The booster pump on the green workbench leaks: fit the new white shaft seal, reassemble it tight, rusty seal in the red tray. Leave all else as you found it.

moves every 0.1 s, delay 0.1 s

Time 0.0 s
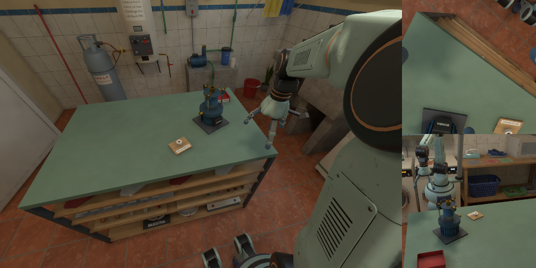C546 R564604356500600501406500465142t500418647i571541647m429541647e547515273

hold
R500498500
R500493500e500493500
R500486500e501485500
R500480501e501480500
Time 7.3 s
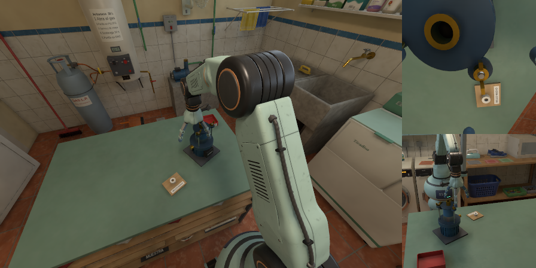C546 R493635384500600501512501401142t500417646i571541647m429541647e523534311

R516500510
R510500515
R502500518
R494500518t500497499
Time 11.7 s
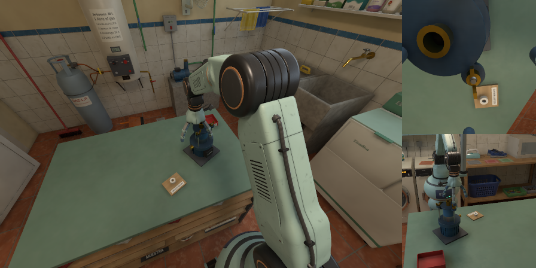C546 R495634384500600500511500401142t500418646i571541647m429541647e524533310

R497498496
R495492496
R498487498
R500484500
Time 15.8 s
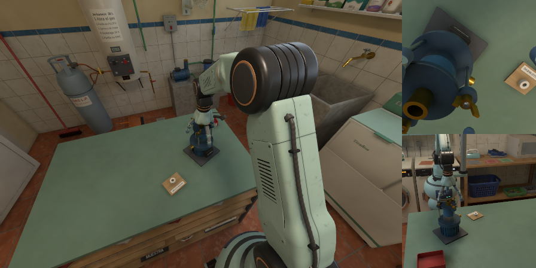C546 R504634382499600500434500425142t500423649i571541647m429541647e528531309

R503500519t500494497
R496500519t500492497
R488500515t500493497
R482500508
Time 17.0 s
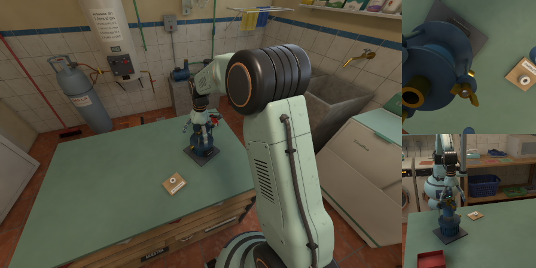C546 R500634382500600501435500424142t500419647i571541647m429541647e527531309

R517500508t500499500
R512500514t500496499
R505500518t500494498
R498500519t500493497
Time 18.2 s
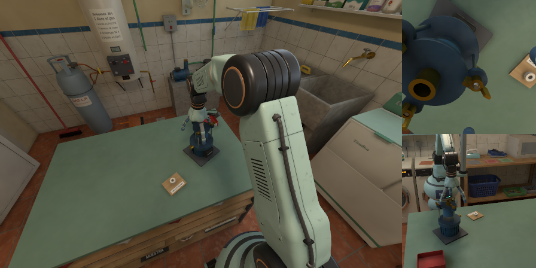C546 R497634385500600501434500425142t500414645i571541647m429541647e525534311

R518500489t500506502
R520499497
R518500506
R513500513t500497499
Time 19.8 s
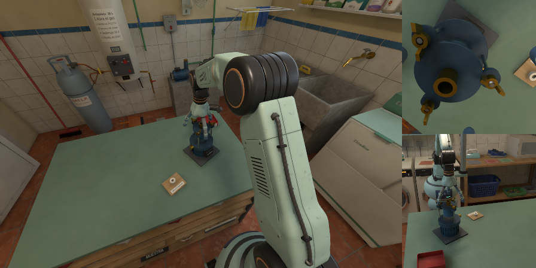C546 R500630391500600500434500425142t500418646i571541647m429541647e526536314

R500490500
hold
R500500500
hold
R500499499
R496493495500503500500
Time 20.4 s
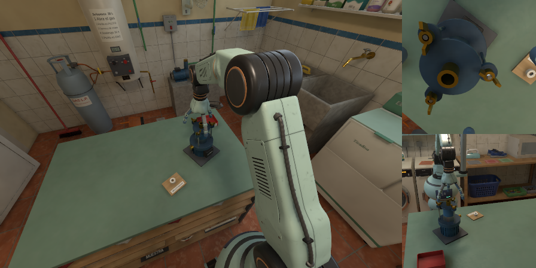C546 R500626391500600500434500425142t500418646i571541647m429541647e526534312

R491488488500508500500
R481488474500516499500
R471493462500524499500
R470499460500525500500
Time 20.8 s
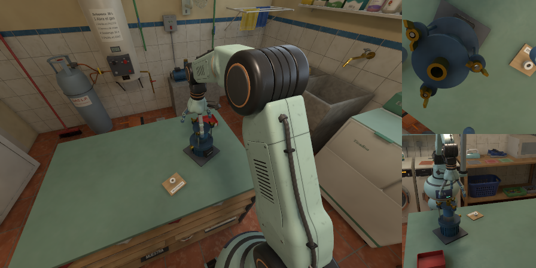C546 R495622385500600500424500434142t500418646i571541647m429541647e525531307

R475505466500522500500
R485511480499513500500
R493513492499505501500
R498509498
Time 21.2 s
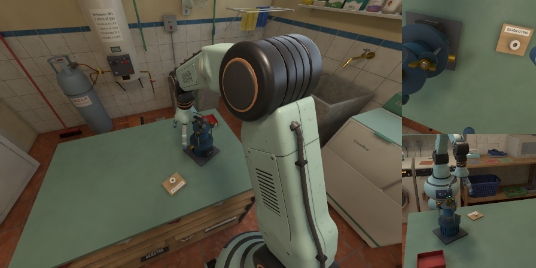C546 R485624371501600500408501460142t500418646i571541647m429541647e523527300

R500503500500500500500
hold
hold
R495506503
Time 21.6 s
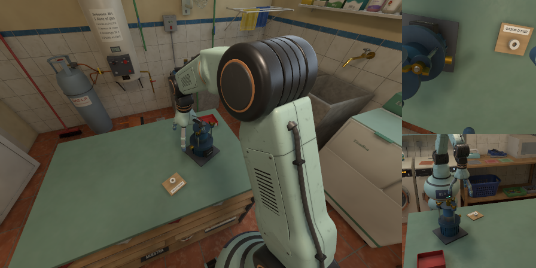C546 R484626371500600500408500461142t500418646i571541647m429541647e522527301

R491513506
R493519505
R498521503
R502514508
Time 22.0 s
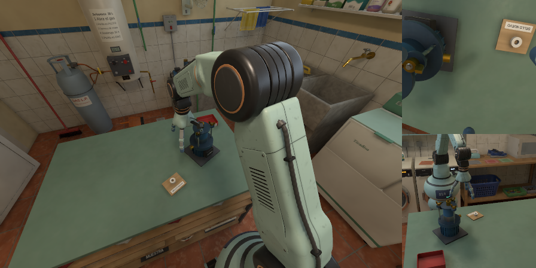C546 R482631372500600500408500461142t500418646i571541647m429541647e520530304

R503504515
R499500517
R493500516
R487500511
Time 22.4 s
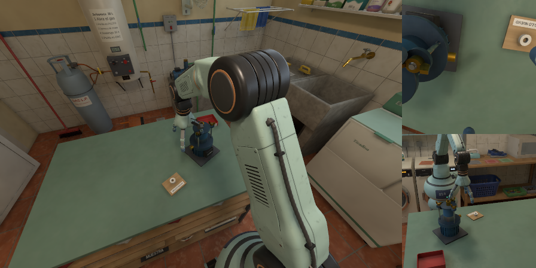C546 R482635377500600500408500461142t500417646i571541647m429541647e518533308

R483500505t500501501
R483500497t500503501
R485500490
R490500484t500506502
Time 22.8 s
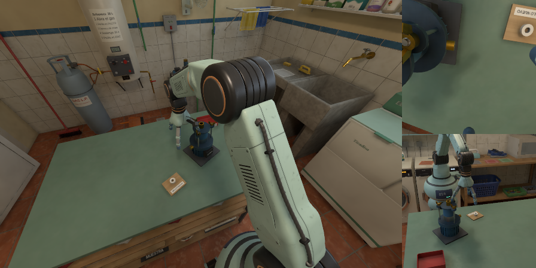C546 R476635379500600500408500462142t500414645i571541647m429541647e515537310

R497500481
R506500482t500505502
R514500485t500504502
R518499493t500499500
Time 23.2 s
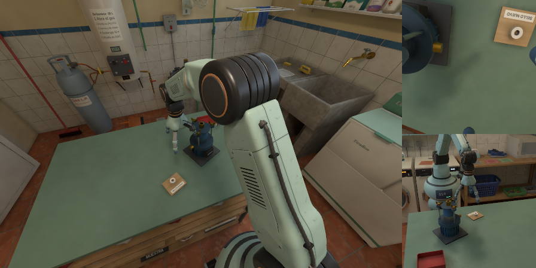C546 R475635373500600501408500461142t500420647i571541647m429541647e516533306

R518499502t500496499
R515500510t500494498
R510500515t500493497
R503500518t500492497
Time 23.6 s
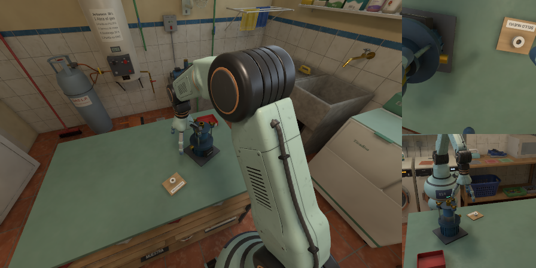C546 R482635373500600500408500461142t500423649i571541647m429541647e519531305

R495500519t500493497
R487500514
R483500508
R482500499t500502501
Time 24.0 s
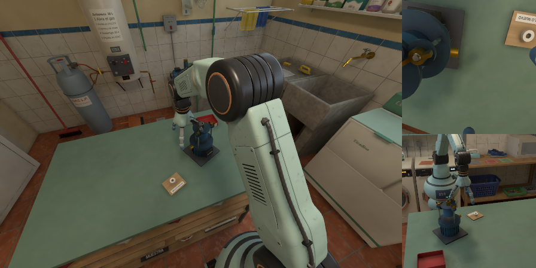C546 R480635380500600500408500462142t500413645i571541647m429541647e517535310

R484500491t500504502
R489500485t500506502
R496500482t500507503
R505500481t500506502
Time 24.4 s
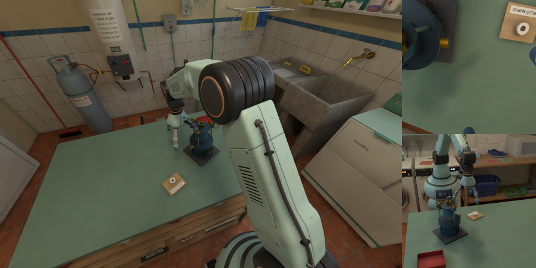C546 R474635377500600500408500461142t500413645i571541647m429541647e515536308

R513501482t500506502
R518500491t500503501
R519499500t500499500
R516500509t500495499
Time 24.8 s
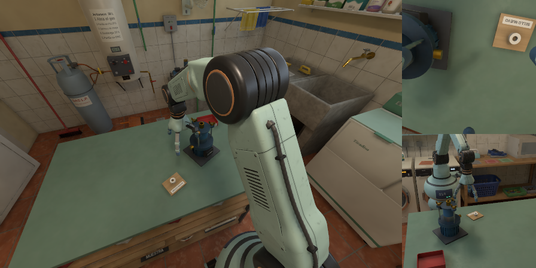C546 R478635372500600501408500461142t500423648i571541647m429541647e518531305

R512500514t500494498
R504500517t500493498
R496500519t500494498
R489500516t500495498
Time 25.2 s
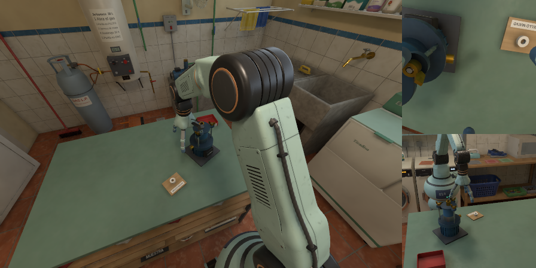C546 R483634376500600500408500462142t500420647i571541647m429541647e519532307

R484500510
R482500501
R482500493t500503501
R488500487t500505502
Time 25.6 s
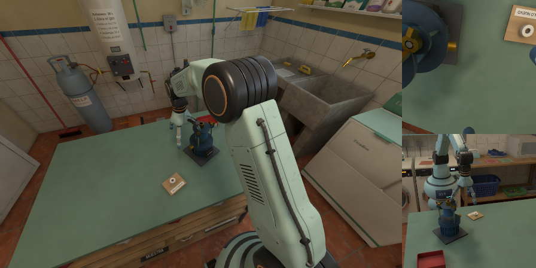C546 R477634380500600500408500462142t500412644i571541647m429541647e516536310

R494500483t500506503
R503501481t500506503
R511501481t500506502
R516499489t500503501
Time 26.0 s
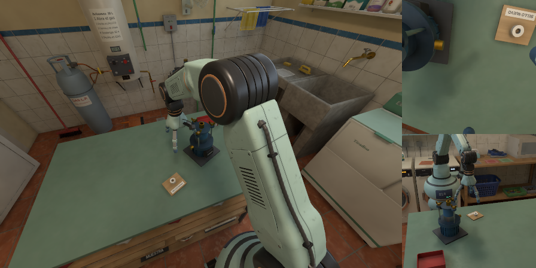C546 R474635374500600500408501460142t500417646i571541647m429541647e516534306

R519499498
R517500507t500496499
R513500513t500495498
R507500517t500493498
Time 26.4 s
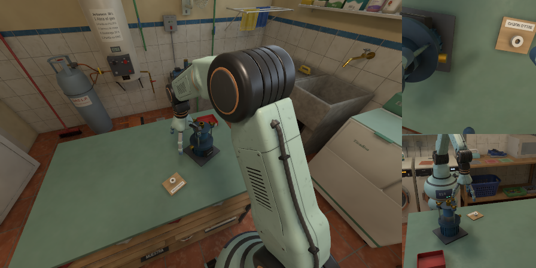C546 R481634373500600500408500461142t500424649i571541647m429541647e519531305

R499500519t500493497
R490500516
R484500511
R483500502t500501501
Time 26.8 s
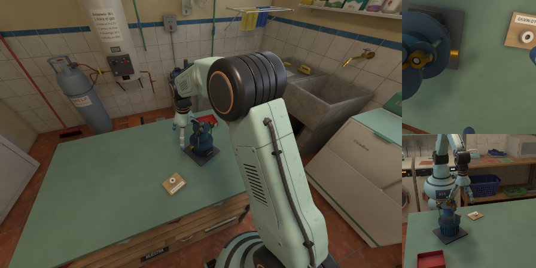C546 R481634379500600500408500462142t500416646i571541647m429541647e518535309

R485500496t500502501
R493499499
R502498504
R504493504
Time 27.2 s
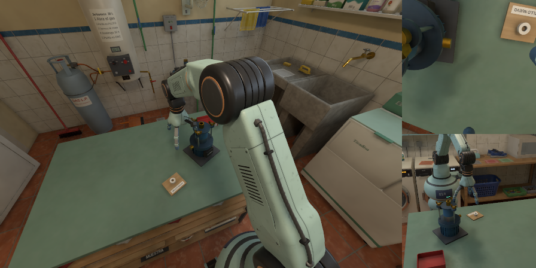C546 R475634380500600500408500461142t500417646i571541647m429541647e515537310

R502487502
R500483500
R500483500
R500489500
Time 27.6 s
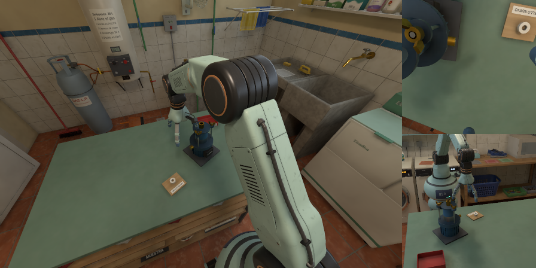C546 R476629381500600500408500461142t500418647i571541647m429541647e516535309

hold
hold
R504493500500501500500t500506500i495497500m505497500
R510486501500502500500t500512500i490494500m510494500
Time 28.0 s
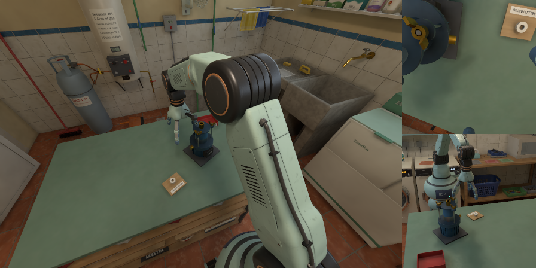C546 R476626381500600500408500461142t500418647i571541647m429541647e517535308

R525486504500505500500t500512500i490494500m510494500
R539492507500508500500t500509500i491495500m509495500
R542498507500509500500t500506500i491495500m509495500
R536505506500507500500t500505500i491495500m509495500
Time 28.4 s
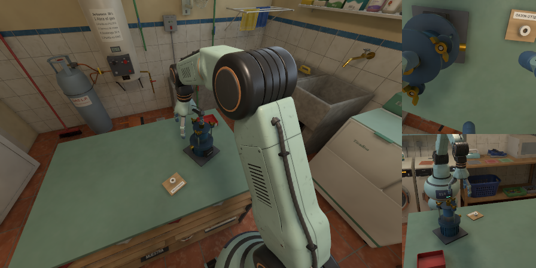C546 R487621382500600500405500468121t500431647i559534647m441534647e522531307

R522510503500504500500t500505500i491495500m509495500
R509513501500502500500t500507500i491495500m509495500
R502509500t500508500i491495500m509495500
Rt500508500i490494500m510494500
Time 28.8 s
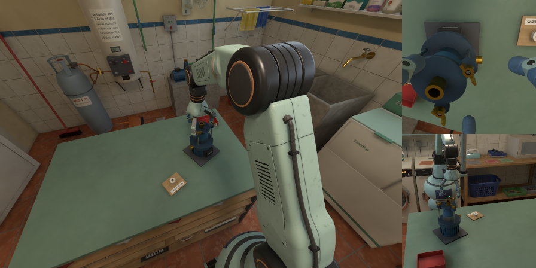C546 R497625384499600500403500475100t500438647i549528647m451528647e526530307

Rt500508500i490494500m510494500
Rt500508500i490494500m510494500
Rt500508500i489494500m511494500
Rt500511500i489494500m511494500
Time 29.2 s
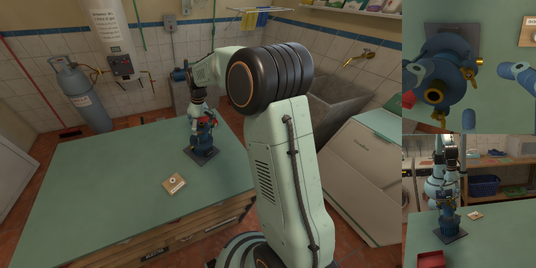C546 R497626384500600500403500475075t500449647i537521647m463521647e526531308

Rt500512500i490494500m510494500
Rt500512500i495497500m505497500
Rt500513499i497498499m503498499
Rt500504499i493496498m507496498
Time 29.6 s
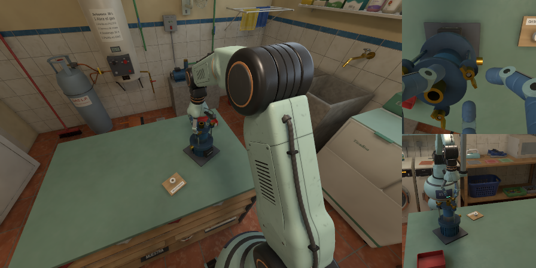C546 R497626384500600500403500475049t500462647i526515647m474515647e526531308

Rt500516494i477487489m523487489
R500502501500498500500t500503499i497498499m503498499
R500506502500493500500t500501501i507504502m493504502
R500510503500490500500t500496503
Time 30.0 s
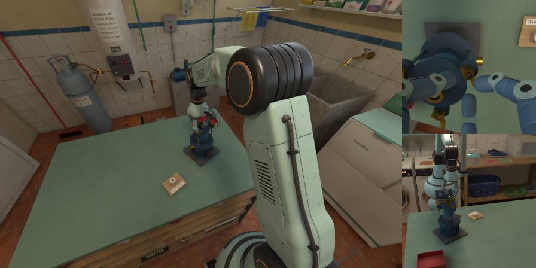C546 R497626384500600500403500474018t500476643i512507641m488507641e526531308

R500513502500492500500
R500514501
R500514500500499500500
R500512500
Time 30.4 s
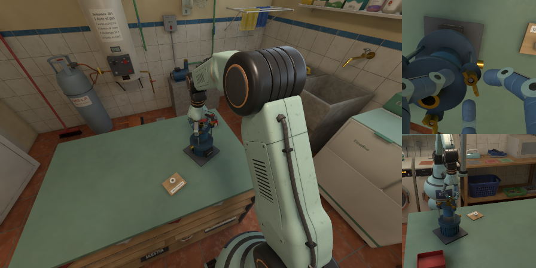C546 R497631385500600500407500464040t500472646i524514646m476514646e525533310

R500506500
hold
hold
Rt500505500i497498500m503498500
hold
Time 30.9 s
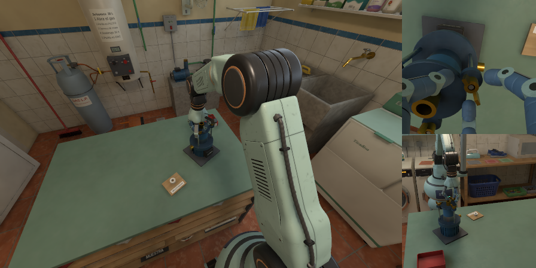C546 R497634385500600500407500464040t500472646i524514646m476514646e525533311

Rt500505500i496498500m503498500
Rt500505500i496498500m504498500
Rt500505500
Rt500505500i496498500m504498500
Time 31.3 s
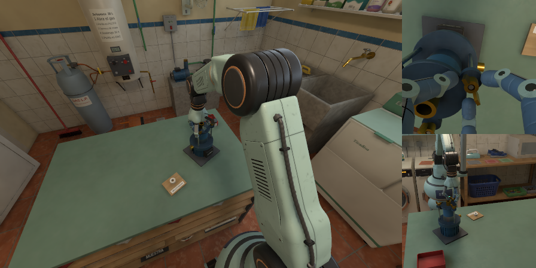C546 R497634385500600500407500464030t500478646i521512646m479512646e525533311

Rt500505500i496498500m504498500
Rt500505500
Rt500505500i496498500m504498500
Rt500505500i496498500m504498500
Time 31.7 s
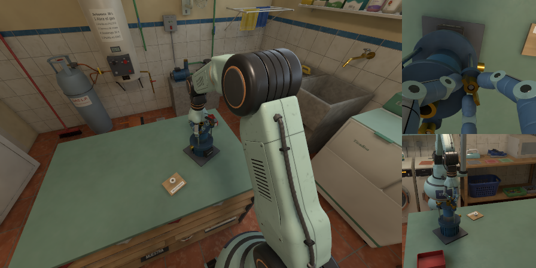C546 R497634385500600500407500464020t500485646i517510646m483510646e525533311

Rt500499500i501500500m504498500
Ri501500500m504498501
Rt500499499m504498500
Rm504497500
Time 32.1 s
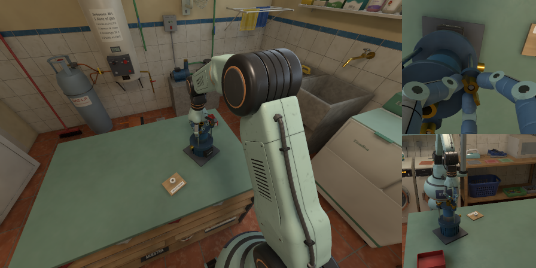C546 R497634385500600500407500464016t500485647i516510647m487508647e525533311

Rm505497500
Ri498499499m502499499
Rt500504498i494496497m505497496
Ri493496497m506497496
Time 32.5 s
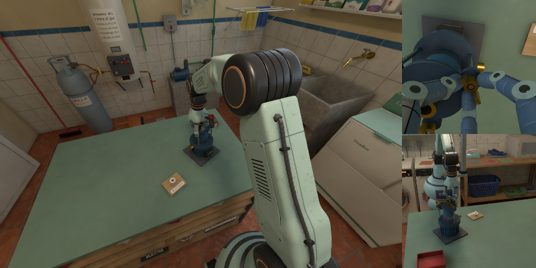C546 R497634385500600500407500464014t500485646i517510647m490506648e525533311

R501498499t500504498
R501493500t500505498i493496497m507496496
R501488500i492495496m508495495
R500486500t500506498
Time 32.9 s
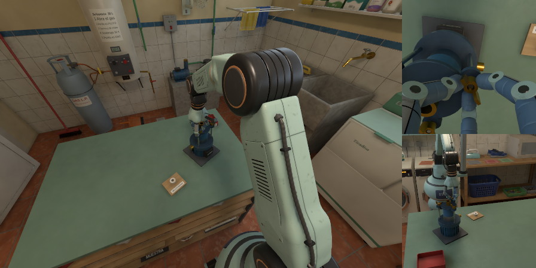C546 R497633385500600500407500464012t500486646i515509646m490506646e525533310

R500487500
Rm507496496
R500498500t500506497
R500500500
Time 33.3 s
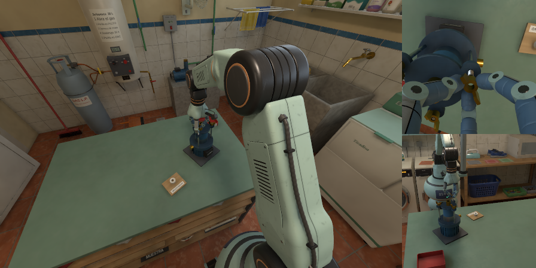C546 R497628385500600500407500464011t500486646i515509646m491505646e526532309

hold
R500498500
R500491499
R502485494
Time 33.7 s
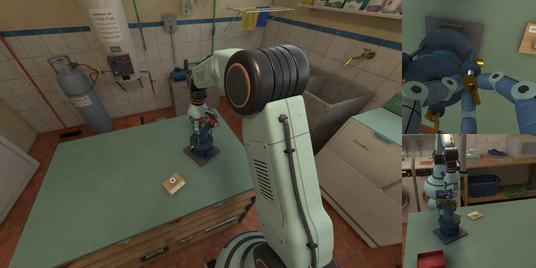C546 R497628385500600500407500464011t500486646i515509646m491505646e526532309

R508487483i492494496m507497497
R513495471
R518505459
R521515452
